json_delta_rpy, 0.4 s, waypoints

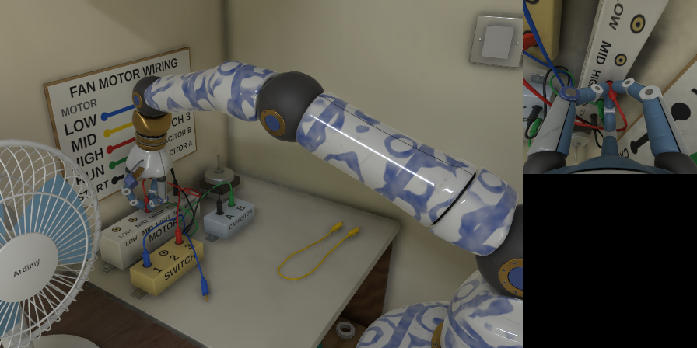R 751 -54 86, 22 -1 -98, 97 -13 22, 6, tips 0 -9 144, 12 6 145, -10 6 145. Base. Camera 74 531 586, 49 -75 -45, -83 -55 0

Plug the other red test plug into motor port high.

{"arm": {"position": {"x": -6.3, "y": 1.2, "z": 49.2}, "rotation": {"roll": 0.0, "pitch": 0.6, "yaw": 0.2}, "grip": 0.22, "thumb": {"thumb_x": 0.0, "thumb_y": -12.1, "thumb_z": 3.1}, "index": {"index_x": 6.5, "index_y": 5.4, "index_z": 2.5}, "middle": {"middle_x": -11.4, "middle_y": 7.3, "middle_z": 1.7}}, "base": {"forward": -0.1, "left": -0.1, "turn_left": 0.0}}
